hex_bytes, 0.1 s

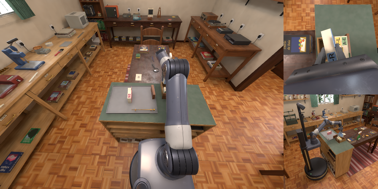R 261 552 644, 53 84 -10, 15 -20 -97, 33. Base. Head 1 51. Camera 1598, 0 78 62, 100 0 0

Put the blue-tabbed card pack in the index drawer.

8217EC8287C17E1856CA0800800800800800
